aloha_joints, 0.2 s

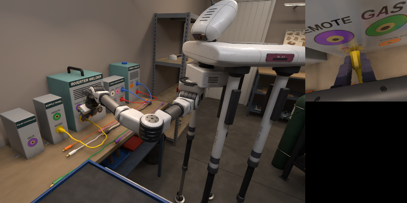R joints -48 87 82 106 100 66 -18, 821 -115 85, 42 -37 -83, -65 -76 1, 18. Torso joints 595. Base. Camera 614 780 558, -19 -90 -39, -98 19 3
[-0.844, 1.526, 1.425, 1.843, 1.742, 1.155, -0.311, 0.16, 0.595, 0.000, 0.000, 0.000]

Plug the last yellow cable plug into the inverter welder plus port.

[-0.816, 1.523, 1.429, 1.813, 1.757, 1.137, -0.312, 0.00, 0.595, 0.000, 0.000, 0.000]
